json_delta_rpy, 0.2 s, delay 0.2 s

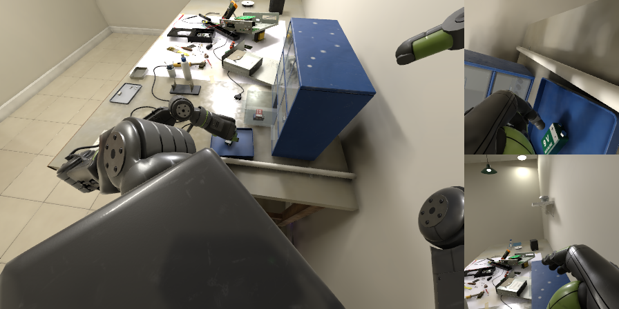R 291 92 1243, 1 81 -59, 87 29 41, 96, tips 15 -12 123, 21 106 124, 4 106 125, -13 107 122, -28 104 102. L 282 364 786, 47 16 -87, -45 89 -8, 24, tips 14 -20 124, 15 -72 126, 6 -45 64, -10 -42 57, -22 -41 52. Camera 61 57 1272, 32 42 -85, 80 -60 0

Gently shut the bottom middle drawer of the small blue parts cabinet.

{"right": {"position": {"x": -0.2, "y": -0.3, "z": 0.1}}, "left": {"position": {"x": 8.6, "y": 16.2, "z": 19.8}, "rotation": {"roll": -1.7, "pitch": 0.9, "yaw": 1.0}, "grip": 0.63, "middle": {"middle_x": 0.0, "middle_y": -0.3, "middle_z": 1.1}, "little": {"little_x": 0.1, "little_y": -0.1, "little_z": 1.6}}}
